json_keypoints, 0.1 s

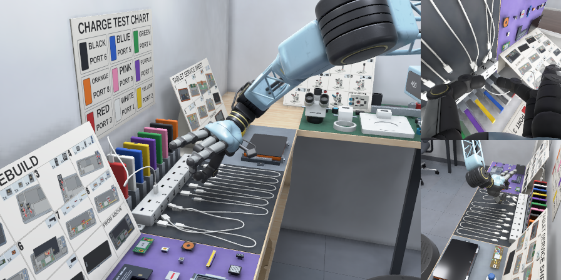R 755 95 103, 57 54 -62, 19 65 74, 21, tips 0 -23 158, 30 116 165, 0 21 160, -30 124 157. Base. Camera 640 1054 574, 7 -93 -36, -100 -8 1
{"arm": {"points": [686.6, 30.9, 177.4, 751.3, 82.1, 87.8, 759.0, 108.6, 117.9], "thumb": [0.0, -23.4, 158.1], "index": [30.3, 115.7, 164.6], "middle": [0.0, 20.7, 160.0], "ring": [-30.3, 124.4, 156.9]}, "base": [0.0, 0.0, 0.000]}

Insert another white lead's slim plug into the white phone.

{"arm": {"points": [699.8, 40.4, 177.7, 762.2, 83.1, 82.2, 770.7, 112.5, 109.9], "thumb": [0.0, -23.3, 158.3], "index": [30.3, 120.9, 159.9], "middle": [0.0, 21.0, 160.1], "ring": [-30.3, 124.7, 156.9]}}
